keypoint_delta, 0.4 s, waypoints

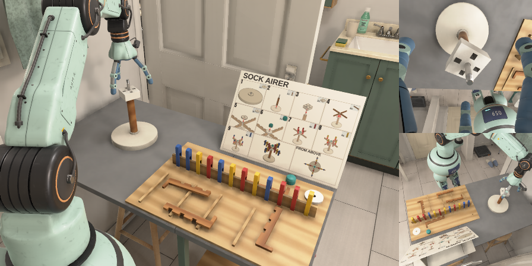R -257 487 1066, 4 100 -7, 59 -8 -80, 142, tips 0 -82 146, 71 41 147, -70 41 147. Base. Camera 1540, 0 55 83, 100 0 0

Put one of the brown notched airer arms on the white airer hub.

R509474487479498488511504515t500506500i495497500m505497500 B500500500
